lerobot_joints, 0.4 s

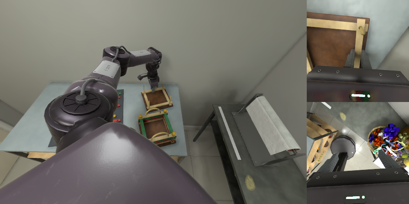R joints 1 138 13 118 -73 47 131, 380 -342 415, 0 0 -100, 0 -100 0, 110. L joints 71 55 -95 43 -67 8 57, 504 547 34, 0 0 -100, 40 92 0, 16. Torso joints 810. Base. Head 50 52. Camera 104 59 694, 39 47 -79, 77 -64 0
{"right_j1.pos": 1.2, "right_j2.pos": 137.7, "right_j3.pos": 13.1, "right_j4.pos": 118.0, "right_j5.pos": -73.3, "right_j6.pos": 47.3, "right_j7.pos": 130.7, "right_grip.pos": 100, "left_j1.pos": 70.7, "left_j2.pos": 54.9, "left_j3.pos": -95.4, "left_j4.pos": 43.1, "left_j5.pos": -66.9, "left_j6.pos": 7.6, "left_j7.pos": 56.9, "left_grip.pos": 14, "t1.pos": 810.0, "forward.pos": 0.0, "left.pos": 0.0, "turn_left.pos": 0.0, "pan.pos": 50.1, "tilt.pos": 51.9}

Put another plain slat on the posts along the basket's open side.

{"right_j1.pos": 1.2, "right_j2.pos": 137.7, "right_j3.pos": 13.1, "right_j4.pos": 118.0, "right_j5.pos": -73.3, "right_j6.pos": 47.3, "right_j7.pos": 130.7, "right_grip.pos": 100, "left_j1.pos": 70.7, "left_j2.pos": 54.9, "left_j3.pos": -95.4, "left_j4.pos": 43.2, "left_j5.pos": -67.0, "left_j6.pos": 7.5, "left_j7.pos": 56.9, "left_grip.pos": 28, "t1.pos": 810.0, "forward.pos": 0.1, "left.pos": 0.0, "turn_left.pos": 0.0, "pan.pos": 50.0, "tilt.pos": 51.9}
